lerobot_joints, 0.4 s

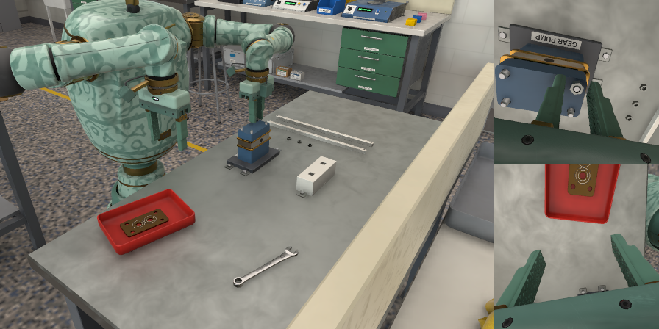R joints 121 53 -99 112 -112 115 -72, 450 -244 211, 0 0 -100, -100 -4 0, 74. L joints 94 38 -82 116 129 -119 -64, 431 135 126, 0 0 -100, 4 100 0, 25. Torso joints 291. Base. Camera 1073 -790 629, -51 69 -51, 81 59 0
{"right_j1.pos": 121.2, "right_j2.pos": 52.7, "right_j3.pos": -98.8, "right_j4.pos": 111.6, "right_j5.pos": -112.3, "right_j6.pos": 114.5, "right_j7.pos": -71.6, "right_grip.pos": 67, "left_j1.pos": 94.5, "left_j2.pos": 37.5, "left_j3.pos": -81.6, "left_j4.pos": 115.6, "left_j5.pos": 129.4, "left_j6.pos": -118.9, "left_j7.pos": -64.1, "left_grip.pos": 23, "t1.pos": 291.2, "forward.pos": 0.0, "left.pos": 0.0, "turn_left.pos": 0.0}

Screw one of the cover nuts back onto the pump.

{"right_j1.pos": 121.2, "right_j2.pos": 52.8, "right_j3.pos": -98.8, "right_j4.pos": 111.6, "right_j5.pos": -112.3, "right_j6.pos": 114.5, "right_j7.pos": -71.6, "right_grip.pos": 67, "left_j1.pos": 103.5, "left_j2.pos": 38.0, "left_j3.pos": -92.2, "left_j4.pos": 115.8, "left_j5.pos": 127.7, "left_j6.pos": -107.7, "left_j7.pos": -14.6, "left_grip.pos": 23, "t1.pos": 291.2, "forward.pos": -0.1, "left.pos": 0.0, "turn_left.pos": 0.0}
